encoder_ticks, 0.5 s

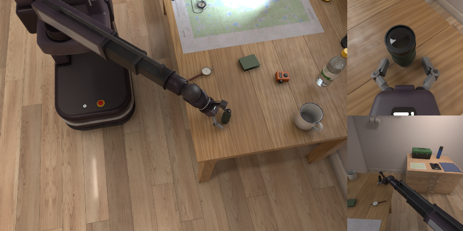R joints -45 137 118 15 -40 161, 648 653 15, 42 66 -62, 84 -54 -1, 68. Torso joints 386. Camera 1099 386 1120, -42 5 -91, 17 99 -2
1531,137,118,2218,1593,3883,68,386

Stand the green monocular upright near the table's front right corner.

1535,129,109,2236,1613,3868,70,386
